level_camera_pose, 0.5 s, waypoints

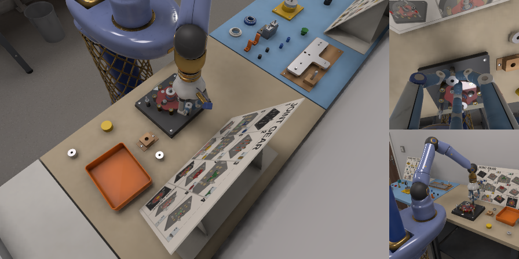R -2 594 402, -1 100 -1, -100 -1 -5, 16, tips 0 -17 144, 11 5 142, -10 16 144. Base. Camera 1517, 3 88 47, 100 -3 0
R499648350499600499400499495016t500500500i500500500m500500500 B500500500

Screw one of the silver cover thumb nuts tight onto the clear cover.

R500648352499600499401499490001t500503499i497500499m504496497
